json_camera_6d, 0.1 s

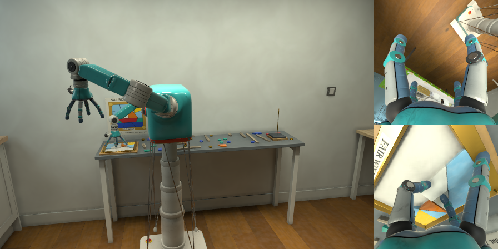R -574 168 2144, 3 96 27, -12 -27 96, 29, tips 0 -21 122, 87 0 116, 0 21 122, -83 0 118. L -442 -35 1141, 2 97 26, -14 -25 96, 126, tips 0 73 123, 73 0 123, 0 -73 123, -73 0 123. Base. Camera 738, -2 -97 -26
{"right": {"position": [-0.574, 0.168, 2.144], "rotation": [-0.992, 0.062, -0.112, -0.125, -0.266, 0.956], "gripper": 0.029, "thumb": [0.000, -0.021, 0.122], "index": [0.087, 0.000, 0.116], "middle": [0.000, 0.021, 0.122], "ring": [-0.083, 0.000, 0.118]}, "left": {"position": [-0.442, -0.035, 1.141], "rotation": [-0.990, 0.057, -0.128, -0.138, -0.255, 0.957], "gripper": 0.126, "thumb": [0.000, 0.073, 0.123], "index": [0.073, 0.000, 0.123], "middle": [0.000, -0.073, 0.123], "ring": [-0.073, 0.000, 0.123]}, "base": [0.000, 0.000, 0.000]}

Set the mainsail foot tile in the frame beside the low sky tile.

{"right": {"position": [-0.575, 0.166, 2.143], "rotation": [-0.992, 0.062, -0.112, -0.125, -0.266, 0.956], "gripper": 0.047, "thumb": [0.000, -0.031, 0.123], "index": [0.096, 0.000, 0.109], "middle": [0.000, 0.030, 0.123], "ring": [-0.096, 0.000, 0.109]}, "left": {"position": [-0.442, -0.035, 1.141], "rotation": [-0.990, 0.056, -0.128, -0.138, -0.255, 0.957], "gripper": 0.126, "thumb": [0.000, 0.073, 0.123], "index": [0.073, 0.000, 0.123], "middle": [0.000, -0.073, 0.123], "ring": [-0.073, 0.000, 0.123]}, "base": [0.000, 0.000, 0.000]}
